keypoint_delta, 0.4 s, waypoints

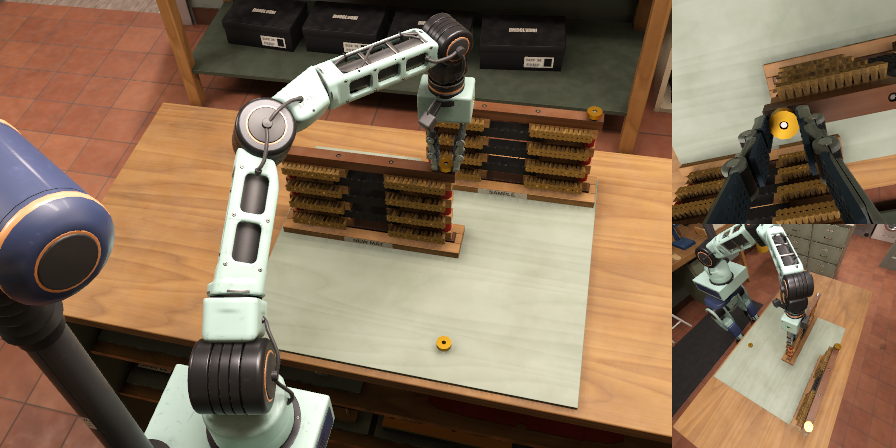R 99 1046 1033, 0 100 0, -97 0 23, 27. Base. Camera 2131, -8 76 65, 99 11 0

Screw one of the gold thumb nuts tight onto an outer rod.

R500500500516500518484500481 B500500500
